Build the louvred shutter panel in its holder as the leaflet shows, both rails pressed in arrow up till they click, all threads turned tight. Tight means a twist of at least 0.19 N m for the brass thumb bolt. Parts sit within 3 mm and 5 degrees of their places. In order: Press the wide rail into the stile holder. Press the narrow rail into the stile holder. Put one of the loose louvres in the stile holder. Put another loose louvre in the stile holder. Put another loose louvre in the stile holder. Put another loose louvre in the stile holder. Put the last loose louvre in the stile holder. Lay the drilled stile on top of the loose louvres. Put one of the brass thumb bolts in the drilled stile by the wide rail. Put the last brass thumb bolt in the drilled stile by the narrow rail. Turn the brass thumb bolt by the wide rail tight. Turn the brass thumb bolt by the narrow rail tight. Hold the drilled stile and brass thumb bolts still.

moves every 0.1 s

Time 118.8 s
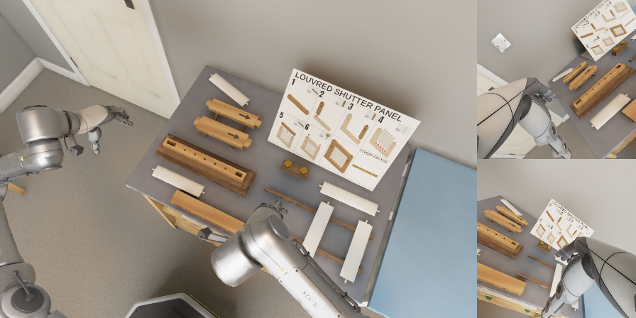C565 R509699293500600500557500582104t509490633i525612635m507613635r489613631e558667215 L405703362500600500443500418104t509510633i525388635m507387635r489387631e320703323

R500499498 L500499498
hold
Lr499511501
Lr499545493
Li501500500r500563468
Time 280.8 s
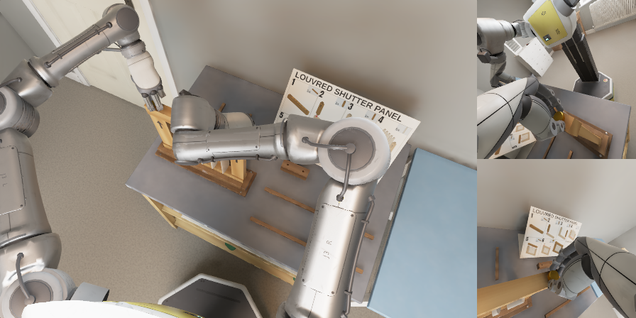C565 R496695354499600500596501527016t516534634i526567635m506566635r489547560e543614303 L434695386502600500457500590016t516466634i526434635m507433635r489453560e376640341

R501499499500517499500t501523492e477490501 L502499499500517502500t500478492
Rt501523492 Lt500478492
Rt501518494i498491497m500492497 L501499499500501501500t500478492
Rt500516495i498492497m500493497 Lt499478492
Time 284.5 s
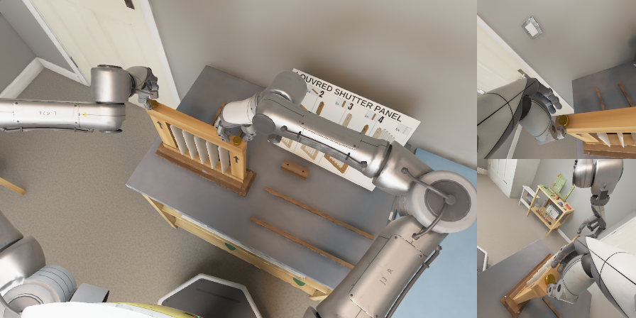C565 R496690354501600502401501511033t515527634i526575635m507575635r489543571e582637290 L434691386501600500507500400033t515474634i526425635m507425635r489457571e355617322

R501505501498459501500 L502504498500460501500
R500506500499472500500 L501505498500472502500e532496516
R499503498499486500500 L500503498500486502500e520497509
hold
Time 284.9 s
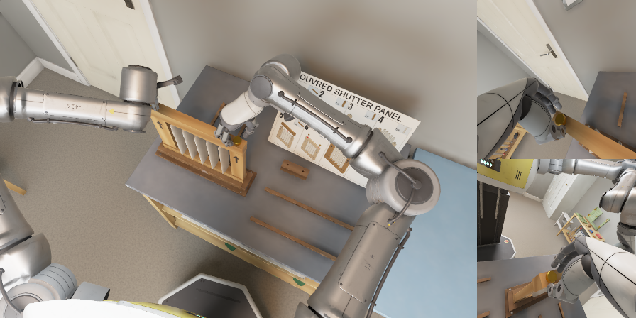C565 R497692354499600501405500467033t515527634i526575635m507575635r489543571e574645298 L434693386501600500548499412033t515474634i526425635m507425635r489457571e367615328

R500499498 L500498497501499501500
hold
hold
L501500500
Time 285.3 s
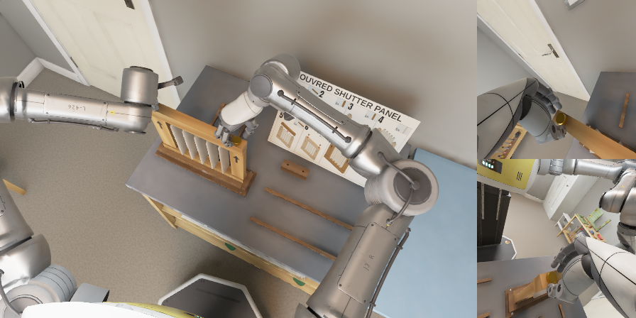C565 R496692354499600500406500467033t515527634i526575635m507575635r489543571e574645298 L434693386500600501549500413033t515474634i526425635m507425635r489457571e367615328

Rt500499500i499501500 Lm500501500
R500501498t500502500i499497500m500497500 L500501499t500497500i500503500m500504500
R500503498t501506501i500494501m500493501 L500503498500501500500t501494500i500507500m500508500
R500504498t501509501i500490501m500490501 L500503498t501491500i500510500m500505500
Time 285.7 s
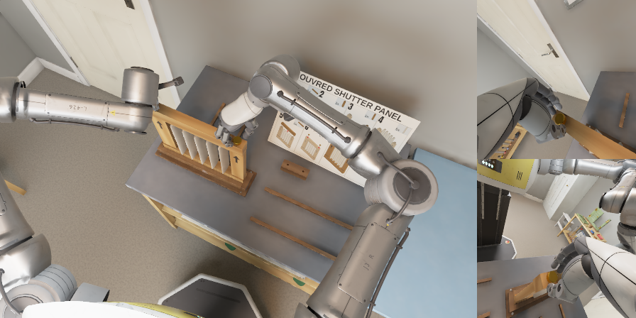C565 R496693354500600500406500467028t515528634i526573635m507572635r489543571e574645298 L434694386500600500548500413027t515471634i526428635m507429635r489457571e367616329

R500503499t501508500i500496500m500495500 L500503499t501492500i500504500m500505500
Rt501504500i500495499m500499499 Lt500502500i500504500m500504500
R501501499t501506498i499496499m500495498 Lt500495498i499502499m500504498
R501501499500501500500t501515495i499491497m500490496r500501497 Lt501485495i499507497m500507496r500500497
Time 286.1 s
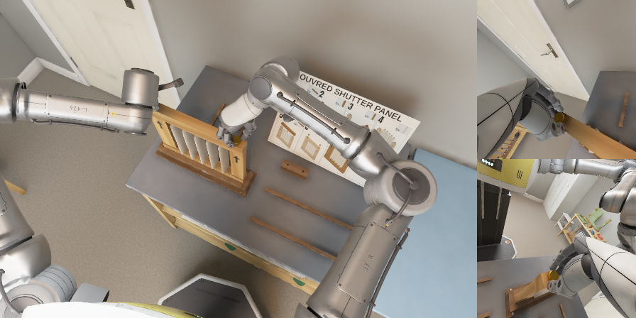C565 R496694354500600500406500467019t516533635i526568636m507568636r489543571e574646298 L434694386500600500548500412020t515469634i526434635m507434635r489457571e367616329

Rt502523492i498487496m499486495r500500497 L501500499500501500500t502479493i499508497m500508496
R501500498500502500500t502525491i498487496r500500497 L501500498500502500500t501483495i499506498m500506498r500500497
R500500498500504500500t502525491m499487495r500500497 L500499498500504500500t501484495i499507498r500500497
R500500498500510500500t502525491r500500497e505494495 L500499498500510500500t501484496m499507498r500500497
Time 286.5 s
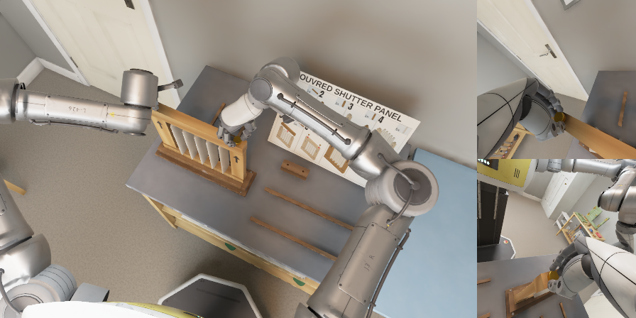C565 R496694354500600500405500470016t516534634i526566635m506566635r489543568e575646298 L434695386500600500546500411017t516467633i526434635m507434635r489457568e366617328

R500499497500518500500t502524491m500488495r500500497 L500499499500518500500t501483495r500500497
R499499496500530499500t502524491m500489495r500501497 L500498500500529500500t501482495i498508498m500508497r500499497e476506489
R498498496500541499500t502523492i498489496r500501497 L500498500500541500500t502480493i498509497m500508496r500499497
R498498496501545500500t502522492m500490495r500501497 L500498500500546499500t502477492i498510497m500509496r500499497
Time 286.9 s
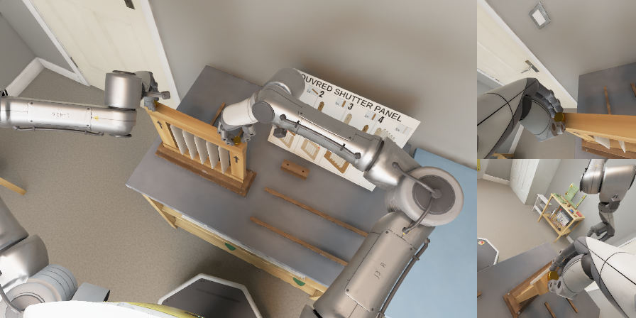C565 R496694354501600499401501513016t516533634i526566635m506566635r489544563e581638291 L434695386499600499504500400017t516468634i525435635m506435635r489456563e356619323

R498498498501544501500t502522493i498490497m500490496r500501498 L500497502500544499500t502476492r500499498e475506485
R499498499501543501500t501521493i498491497m500491496r500501498 L501497502501543499500t502476492
R500497500501543501500t501522492r500501499 L503497500501543499500t502476491r500498499
R501497500501542501500t501521493r500501499 L503497499500542499500t502475491
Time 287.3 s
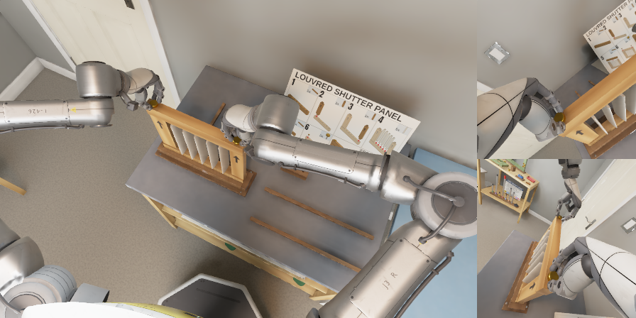C565 R496694354501600499430502571017t516533634i525566635m506566635r489546560e584628285 L434695386499600500442499419017t516468634i525435635m506435634r489455561e348621318

R501497500502540501500t501521493 L502498498500540499500t502476491
R501498499502538500500t501521493 L503498497500538499500t502476491e502512508
R501498497501540500500t501521493 L502499496500540499500t502477492e502529516
R500499497500545500500t501521493 L501499496499545500500t501477492
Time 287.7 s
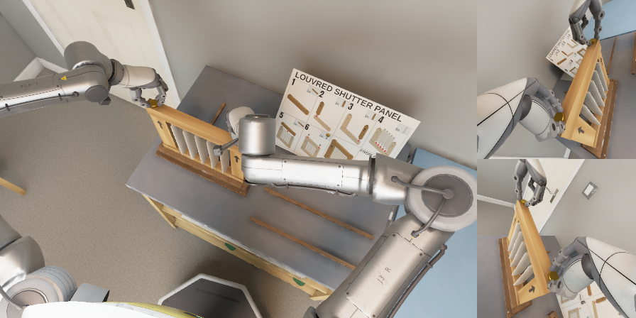C565 R497694354500600499475500597016t516533634i526566635m506566635r489546560e580628288 L435694386499600501409499458016t516467633i525435635m506435635r489453560e347626320

R500499497500548500500t501522492 L501499497499548500500t501477492
R501499497501549499500t501522492 L501499499499549499500t501477492
R500499497500550498500t501522492i498489496m500490496e454489526 L501500500499549500500t501477492e538522531
R500499497500550499500t501523492 L501500500499550501500t501477492
